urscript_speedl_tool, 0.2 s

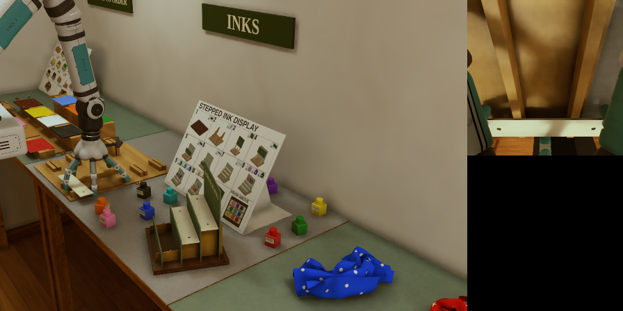R -464 735 1539, -7 100 -6, -28 -7 -96, 158, tips 0 -119 127, 112 -36 129, 53 72 147, -51 70 146, -85 -28 147. Base. Camera 1617, 0 38 92, 100 0 0

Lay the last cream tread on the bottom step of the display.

speedl(in_tool([0.000, 0.000, 0.000, 0.00, 0.00, 0.00]), a=5)
rq_move(0)
set_thumb([0.000, 0.000, 0.000])
set_index([0.000, 0.000, 0.000])
set_middle([0.000, 0.000, 0.000])
set_ring([0.012, -0.021, 0.003])
set_little([0.000, 0.000, 0.000])
set_base([0.000, 0.000, 0.00])
